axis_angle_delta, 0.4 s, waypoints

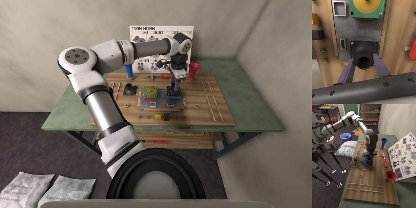R 719 -100 975, 0 0 -100, 97 26 0, 45. Base. Head 0 52. Camera 245 0 1424, 61 0 -79, 0 -100 0

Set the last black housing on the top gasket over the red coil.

position: 0.0 0.0 1.9; rotation: 0.77 -0.63 -0.08 0.1; gripper: 5.2
